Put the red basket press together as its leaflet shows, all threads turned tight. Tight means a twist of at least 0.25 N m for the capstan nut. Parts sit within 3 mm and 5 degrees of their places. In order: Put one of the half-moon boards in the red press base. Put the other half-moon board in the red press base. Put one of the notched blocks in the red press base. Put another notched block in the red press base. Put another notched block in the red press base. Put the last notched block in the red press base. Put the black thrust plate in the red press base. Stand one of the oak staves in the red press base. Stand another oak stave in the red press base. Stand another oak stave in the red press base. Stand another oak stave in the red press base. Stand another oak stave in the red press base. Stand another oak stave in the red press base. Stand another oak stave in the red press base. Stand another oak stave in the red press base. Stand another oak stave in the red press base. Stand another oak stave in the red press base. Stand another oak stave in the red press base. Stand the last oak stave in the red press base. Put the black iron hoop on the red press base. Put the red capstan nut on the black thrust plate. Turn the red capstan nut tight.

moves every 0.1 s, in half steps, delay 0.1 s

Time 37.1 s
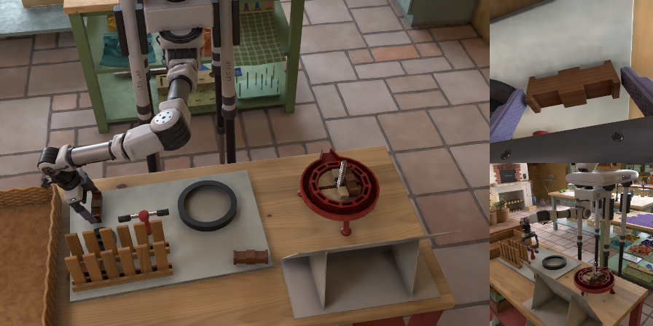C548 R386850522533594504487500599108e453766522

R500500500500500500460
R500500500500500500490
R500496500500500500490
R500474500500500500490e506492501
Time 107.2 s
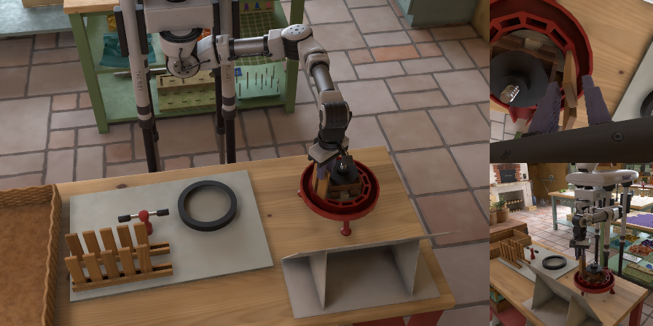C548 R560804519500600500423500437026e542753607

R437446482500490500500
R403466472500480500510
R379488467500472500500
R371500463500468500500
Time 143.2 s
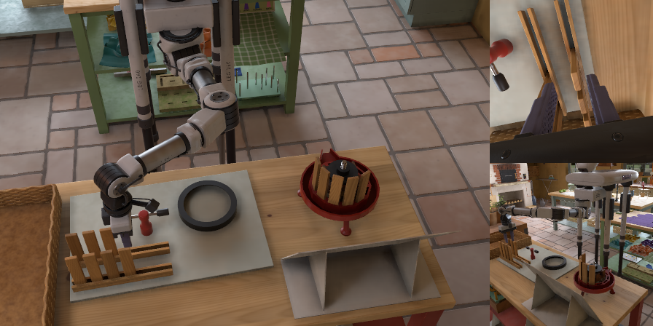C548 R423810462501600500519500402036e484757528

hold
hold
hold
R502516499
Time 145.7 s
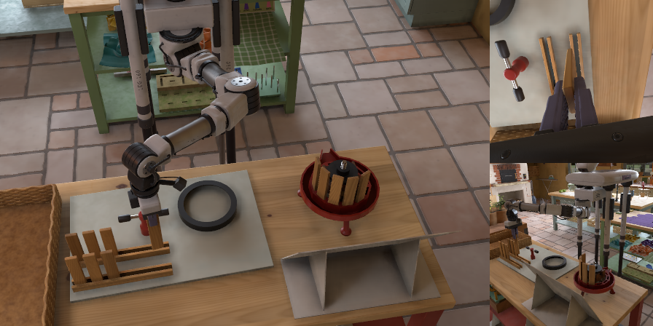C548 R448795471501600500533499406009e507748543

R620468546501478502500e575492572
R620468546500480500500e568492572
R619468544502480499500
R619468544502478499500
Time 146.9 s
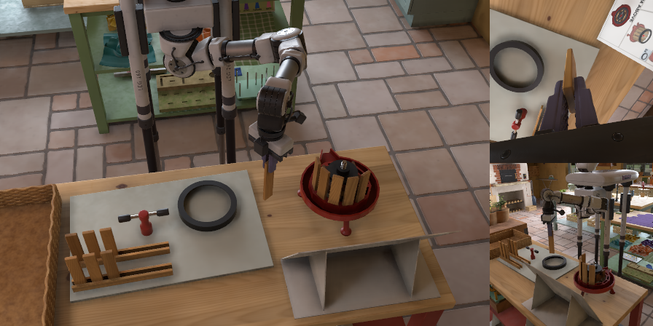C548 R524774499500600500572500431009e535742586

R619468544500478497500
R619468544499478498500
R619468544499480498500
R619468544502480499500
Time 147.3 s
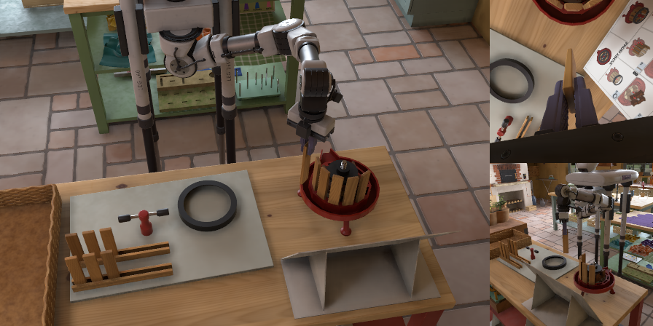C548 R550768508500600500583500443009e536739593

R621468543502478499500
R621472543499478498500
R621484543499480498500
R617500541500482497500
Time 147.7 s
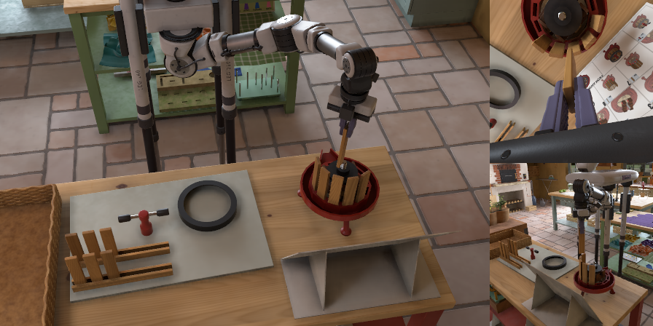C548 R575762517500600500590500457009e534737590

R596528534500488497500
R572556524500492497500
R542590514
R519614506500498500500
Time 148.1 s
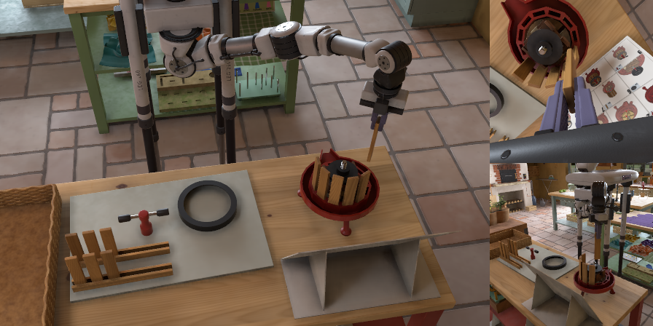C548 R593769524501600501594500465009e536742588

R506624501
R500616500
R497594500
R499566498
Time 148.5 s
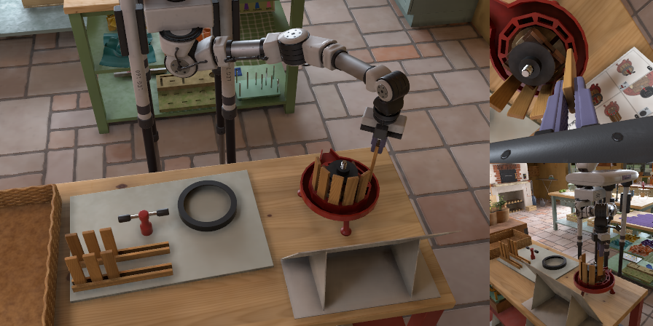C548 R595794525500600501594500465009e541754596

R500534500
hold
hold
hold
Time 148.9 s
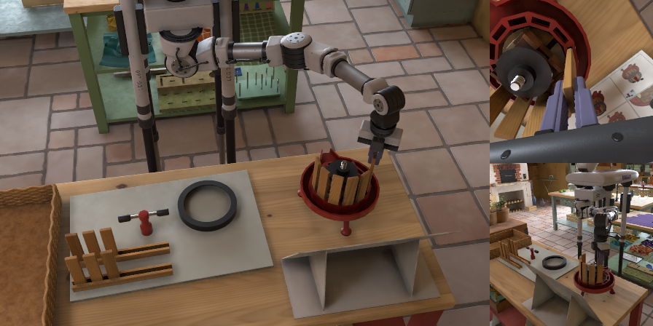C548 R595800525500600500594500465009e542756597

R500502500
R500508500
R501512502
R501512502
R500510500
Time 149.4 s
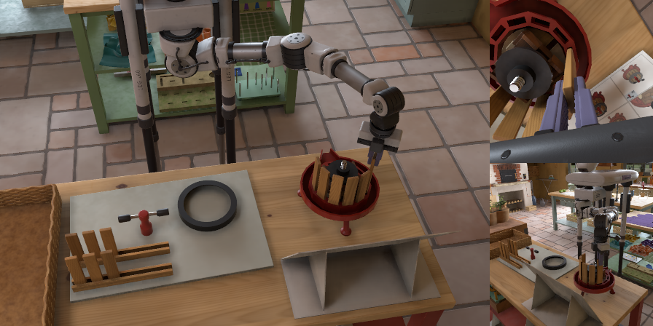C548 R595802525500600501594500465009e542757597

R500510500e503514500
R502512499
R503512500
R500512500
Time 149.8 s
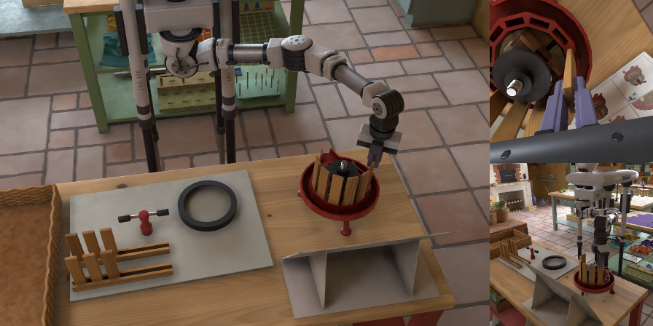C548 R595805525500600501594500465009e542759597

R500512500500500500500
R500512500
R500510500
R500510500
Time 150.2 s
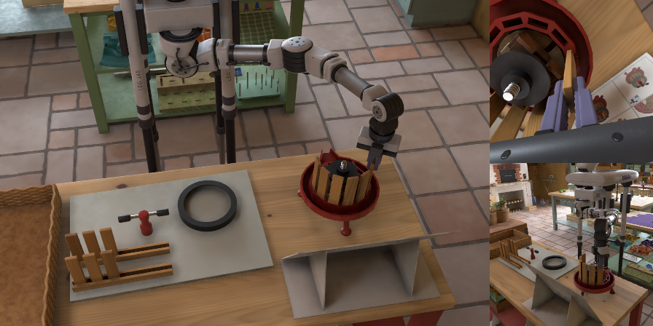C548 R595807525500600501594500465009e542760598

R500510500
R500512500
R500512500
R500512500
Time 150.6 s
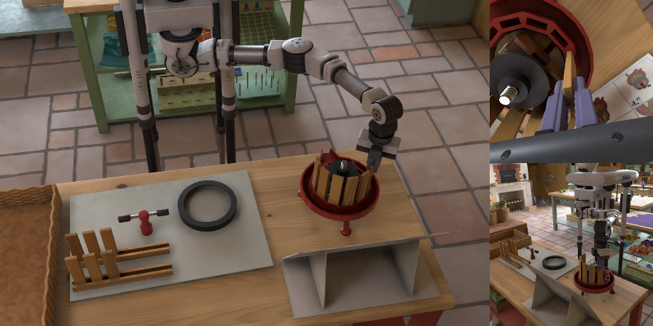C548 R595809525500600501594500465009e543762598

R500508500
hold
hold
R500504500500500500517
hold
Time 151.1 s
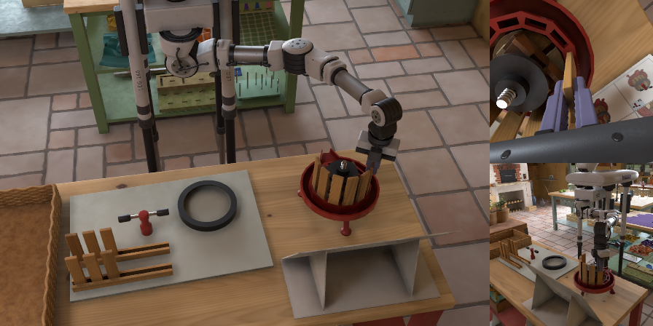C548 R595811525500600501594500465009e543762598

hold
hold
R501490502
R501466502
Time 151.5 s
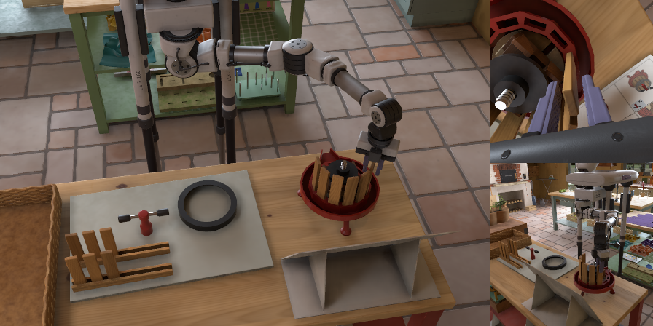C548 R595811525500600501594500465026e543762598

R494442499
R478432494
R453436487500504500500
R416454480500508500500
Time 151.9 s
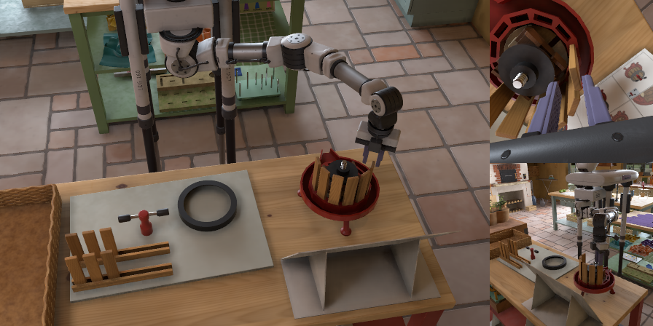C548 R590798523500600500593500464026e542755598

R386474472500514500510
R372490467501518502500
R368502465501522502500
R365508465501522502500
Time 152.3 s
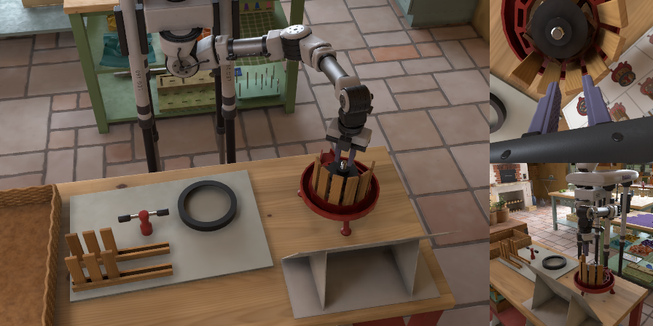C548 R565794517501600501588500453027e542753603

R364510466501522502500e494478495
R366508466500524503500e492476486
R366510466500524503500
R365510465498524501500
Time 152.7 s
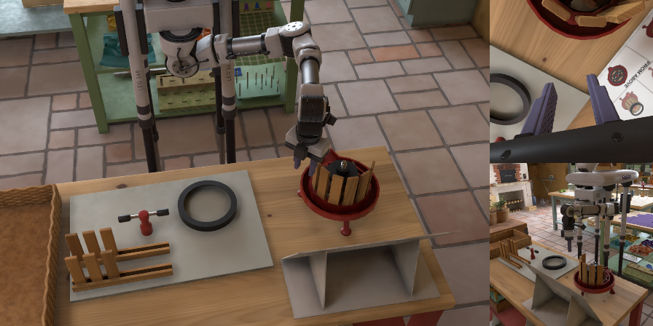C548 R537796510500600500579500439036e540749600

R365510465500524500500
R365508465501526502500
R365508465501528502500
R368508465498532501500e480502428
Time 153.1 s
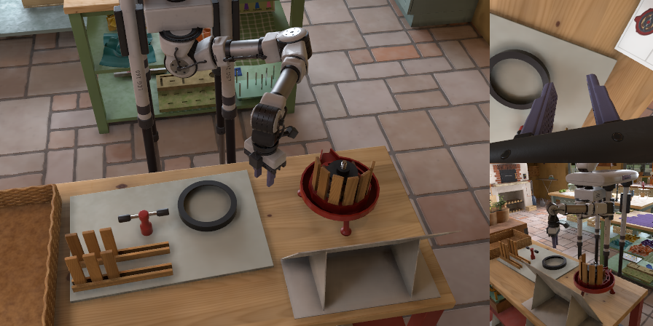C548 R509798503501600501566500425036e538748588

R368510465498536501500e475506422
R368510465500538500500e467506415
R368508465500536500500
R368508465501534502500
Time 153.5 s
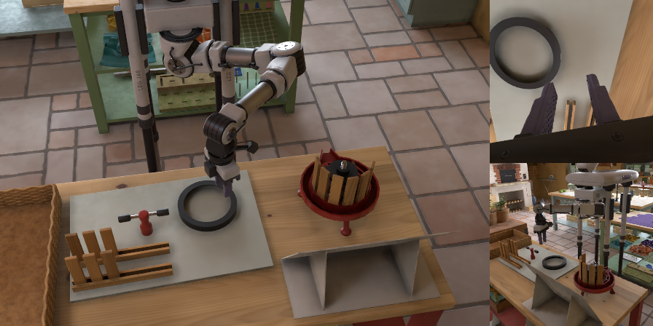C548 R480800496501600500544500410036e531748571

R368508465500532503500
R368508465498530501500
R368508465500526500500
R368508465500522500500e420506415
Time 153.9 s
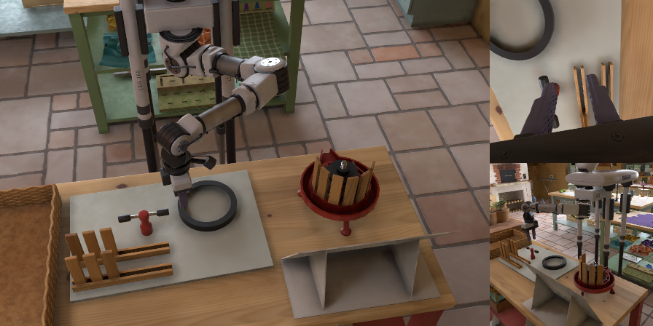C548 R453802489501600501524500403036e517748552

R368508465498516501500e414510419
R368510465498510501500e406508425
R369514467498506501500e400508432
R373522469498500501500e399512440
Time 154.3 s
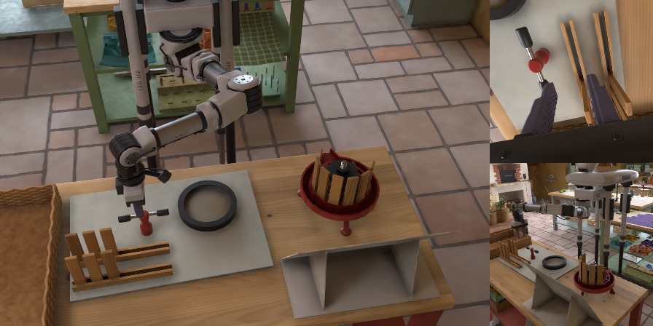C548 R425804482501600500515500401036e497750536

R390530471498496501500e407518451
R422538478498494501500
R456538487498494501500
R484522495
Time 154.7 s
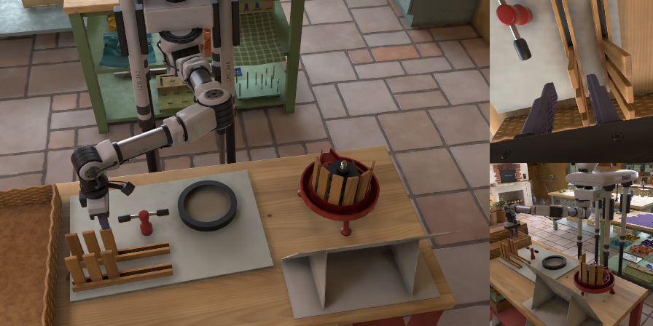C548 R407811478501600500518500402036e482753528

hold
R502500499
hold
R500506500
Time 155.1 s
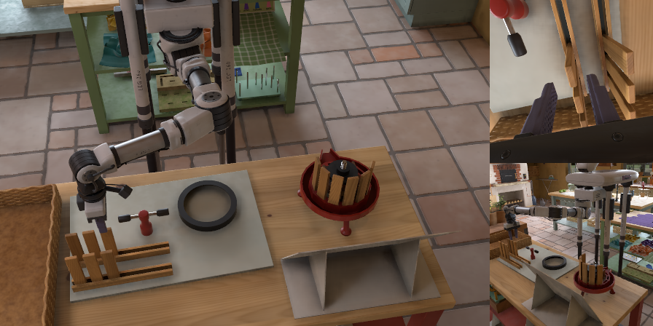C548 R406812477500600500519500402036e482754528

R500518500
R502532499
R502544499
R500546500
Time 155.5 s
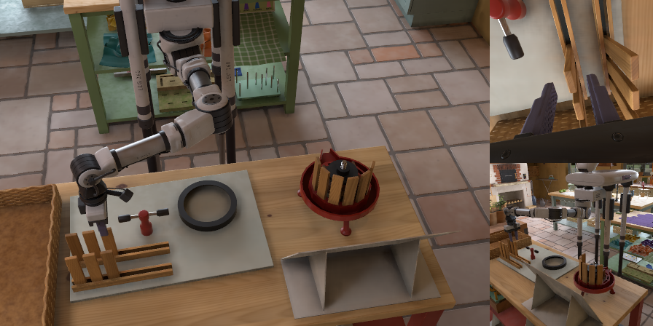C548 R406818477500600500519500402036e482757528

R500542500
R500534500500500500464
hold
hold
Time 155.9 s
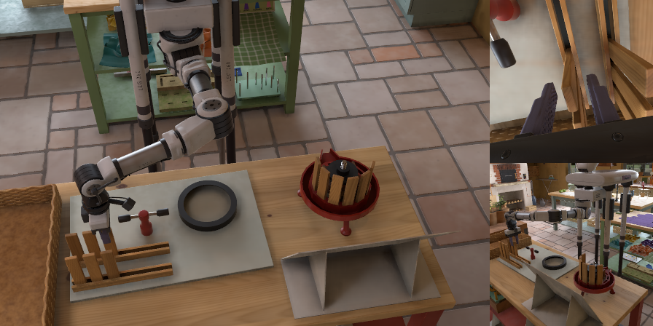C548 R407825477501600500519500402036e482760527

R500500500
hold
hold
hold
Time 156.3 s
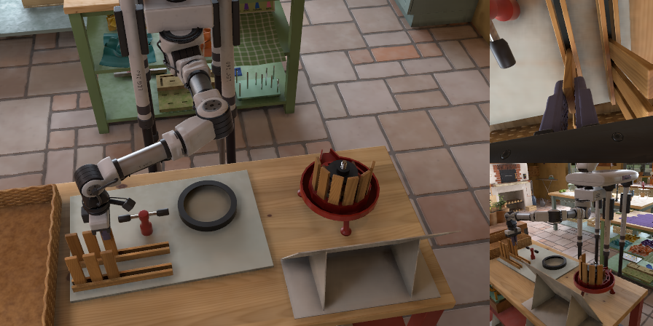C548 R407825477500600500519500402009e482760527

hold
R500492500
R500470500
R503440500500502500500
R511410502
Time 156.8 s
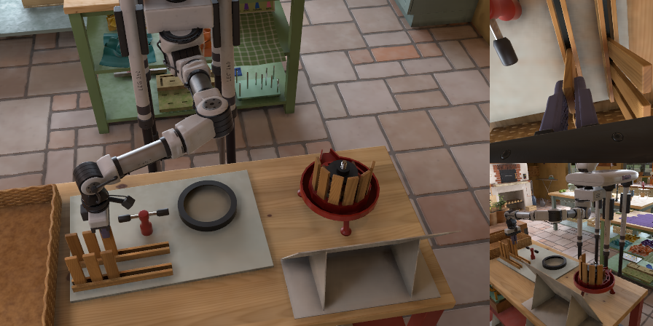C548 R407819477500600500518500402009e483757528

R526392508500500500500
R552392517500496500500
R579408524502494499500
R602430532502494499500e578468549
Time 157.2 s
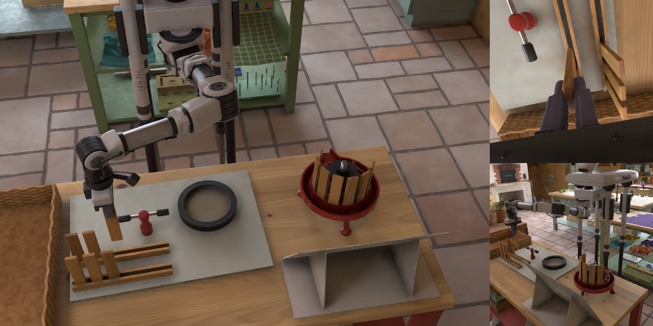C548 R417797480500600499520499402009e490746534

R613448536502492499500e589480557
R620464539502492499500
R623474539502492499500
R624478538500488500500
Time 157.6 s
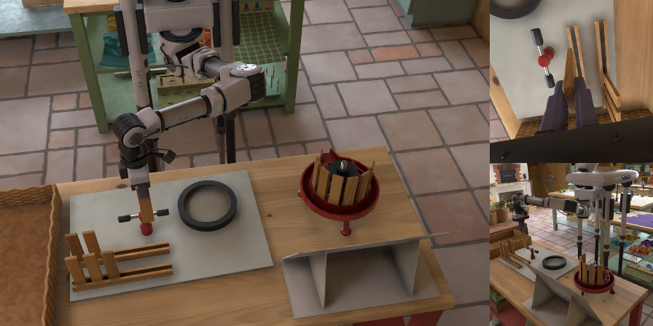C548 R442788488501600500526500403009e509742547

R624478538500484500500
R626478540502482499500e570500582
R624478541502478499500
R624480538503474500500
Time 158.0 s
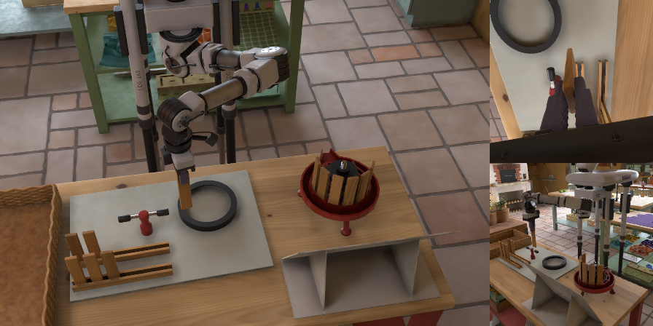C548 R468783496501600500538499408009e524741565

R624480538502472499500
R623478539500470500500
R623476539500468500500e535504578
R624478538502468499500e527502574
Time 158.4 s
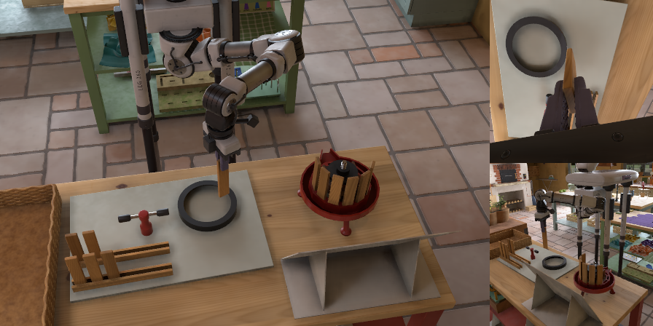C548 R494779504500600500557500418009e533741583

R623478536502466499500e521500569
R623478539502464499500
R622478537500464500500
R624478538499462498500
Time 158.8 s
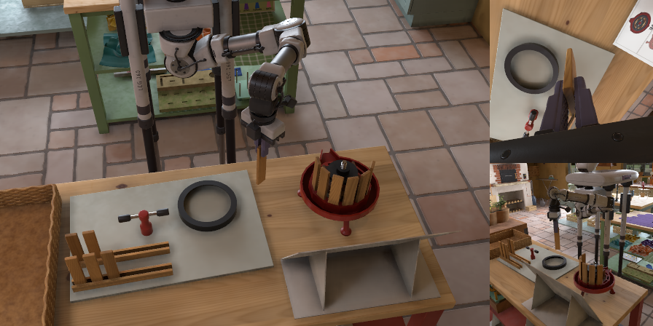C548 R520774512500600501576500435009e537740597

R624478538499460498500
R624476538502458499500
R623476536502456499500
R623476536499454498500
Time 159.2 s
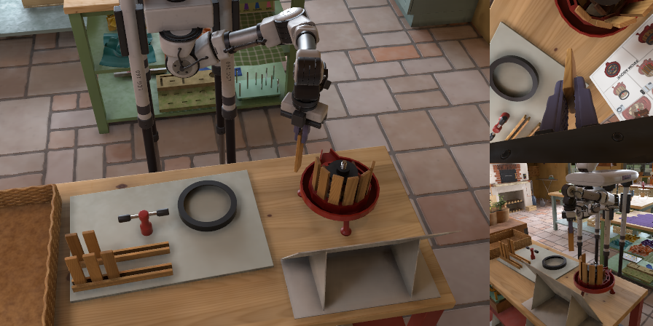C548 R546769520500600501592501461009e537738605

R624478538499452498500e499496508
R624478538499452498500e499498496
R624482538500452497500
R623490536500456497500
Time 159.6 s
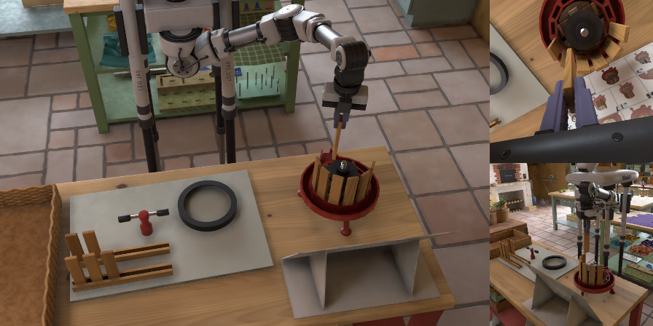C548 R573765528500600500600500495009e537737605

R618502535500464497500
R600524528499476498500
R574550520499484498500
R540582510
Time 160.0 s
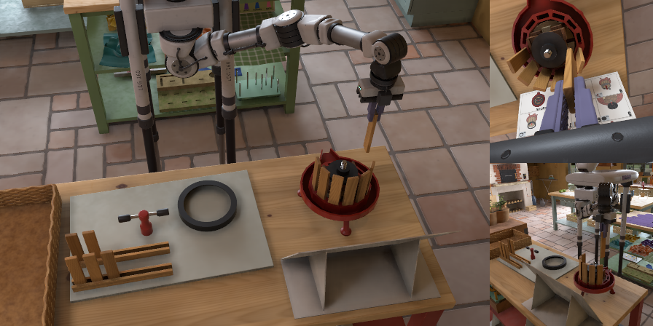C548 R594770534500600500599500515009e537740599

R515604504502498499500
R503616500
R502612499
R499590498
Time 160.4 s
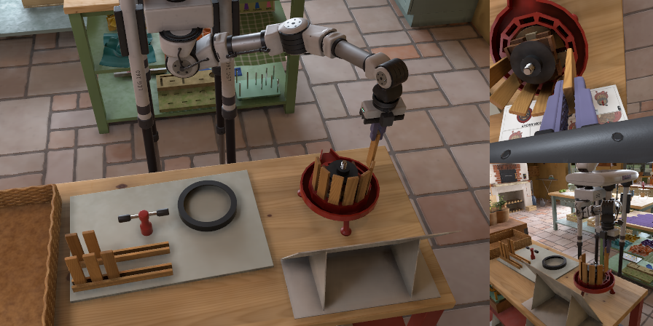C548 R596793535500600501599499516009e541751606

R499560498
R500528500
R500508500
hold
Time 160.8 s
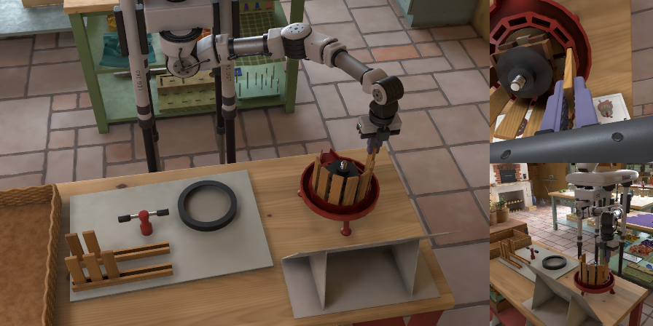C548 R596801535500600501599500516009e542755607

hold
R500500500
R500504500
R500510500
R502512499498500501500
R502512499
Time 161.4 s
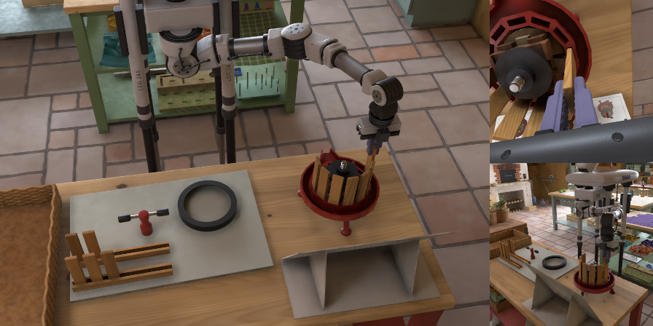C548 R596802535500600500599500516009e543755608

R500510500
R498512501
R500512500
R500514500
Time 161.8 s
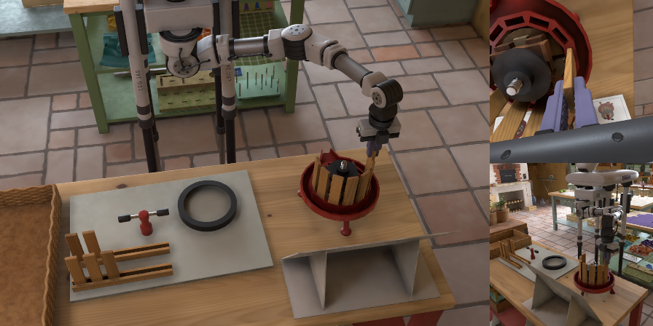C548 R596805535500600500599500516009e543757608

R500512500
R500512500
R500510500
R500510500
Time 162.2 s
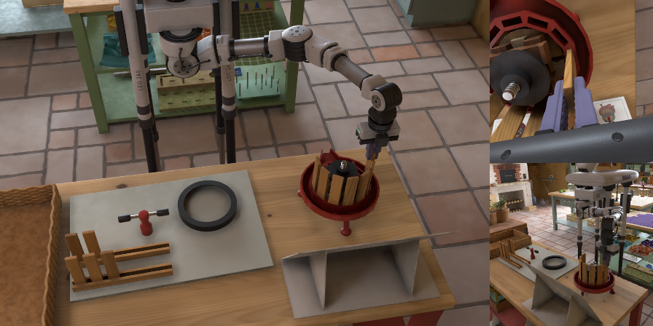C548 R596807535500600500599500516009e543758608

R500512500
R500512500
R500512500
R500512500
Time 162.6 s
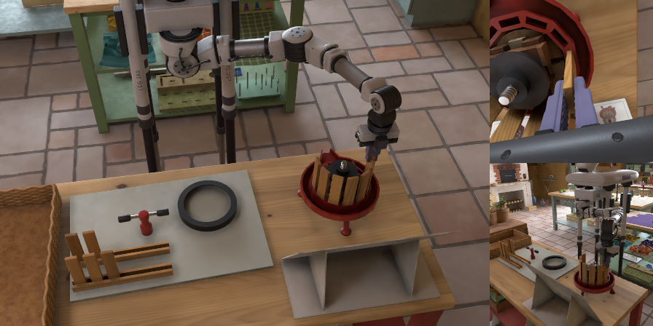C548 R596810535500600500599500516009e543759609

hold
hold
R500502500500500500517
hold
hold
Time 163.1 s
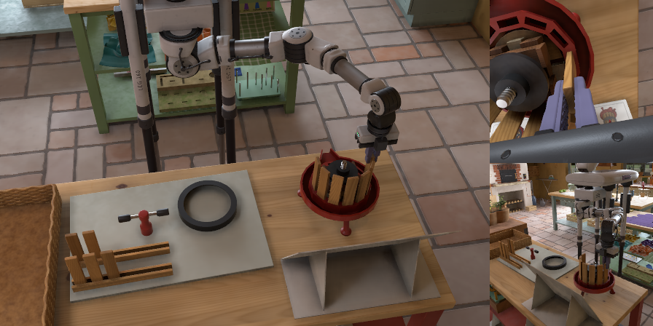C548 R596810535500600500599500516010e543759609

hold
hold
hold
R500498500
R500478500500502500500
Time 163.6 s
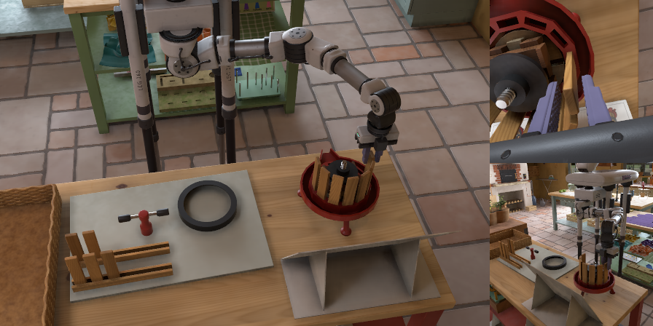C548 R596811535500600500599500516026e543760609

R498454501500504500500
R486436495500508500500
R472432488500512500500
R440446475500524500500
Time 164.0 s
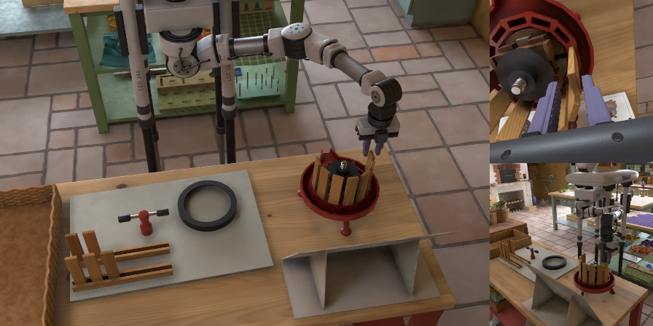C548 R593799534500600500599500511026e542754608

R407464461500534500510e497486510
R387484454502544499500
R380496451502550499500
R376504449501550502500
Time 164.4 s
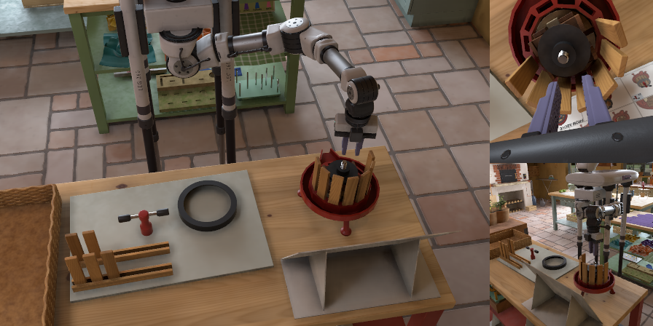C548 R571794525501600500598499481026e542751610

R376508449501546502500
R378508448501544502500
R378508448501542502500
R376508449500540503500e497508452
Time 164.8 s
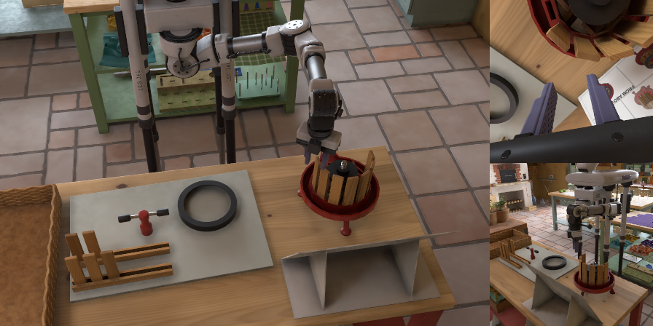C548 R546796514501600501587500451036e541751604

R376508449498538501500e495508446
R378510448500536500500e491502440
R378508448500534500500e486500431
R378508448501534502500
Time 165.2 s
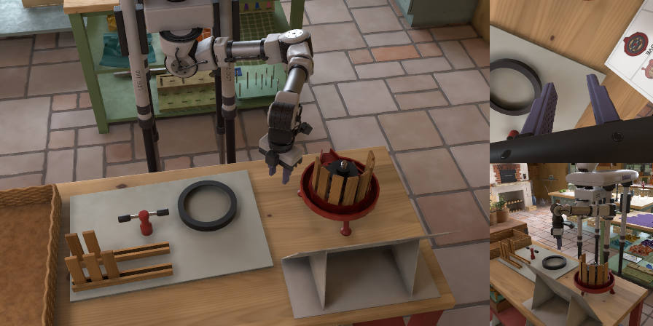C548 R519797504501600501571499429036e539751591

R378508448501532502500
R379508450498530501500
R379508450498528501500
R379508450500526500500
